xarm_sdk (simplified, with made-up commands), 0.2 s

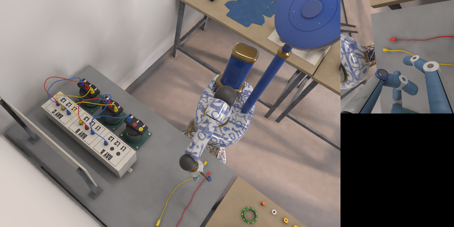R 457 22 178, -27 27 -92, 64 -66 -38, 33, tips 0 28 102, 20 11 147, -20 11 147. Base. Camera 919 -49 1488, -47 -13 -87, -41 91 8
arm.set_servo_cartesian([457.5, 22.2, 178.4, -157.6, 0.3, 44.3])
arm.set_gripper_position(199)
arm.move_thumb(0.0, 28.2, 102.5)
arm.move_index(19.9, 11.0, 146.9)
arm.move_middle(-20.2, 10.9, 146.7)
base.move(0.0, 0.0, 0.0)

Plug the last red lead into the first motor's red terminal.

arm.set_servo_cartesian([455.1, 37.7, 155.6, -151.8, 0.3, 51.4])
arm.set_gripper_position(198)
arm.move_middle(-20.2, 10.9, 146.8)
base.move(0.0, 0.1, 0.0)
